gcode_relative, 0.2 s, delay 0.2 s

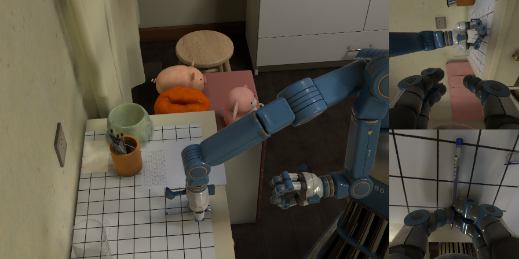R 565 -404 17, -3 -4 -100, -67 -74 5, 0, tips 0 -12 107, 15 10 111, -15 10 111. L 448 -211 130, 77 -64 0, 0 0 -100, 28, tips 0 26 116, 15 -25 118, -15 -25 118. Camera 1230 221 1248, -52 -48 -70, -66 75 -3

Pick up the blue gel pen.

T1 G91 G1 X0.0 Y0.0 Z4.3
T1 M100 (thumb) 0.0 1.1 -1.2
T1 M100 (middle) 0.0 -0.7 -1.0
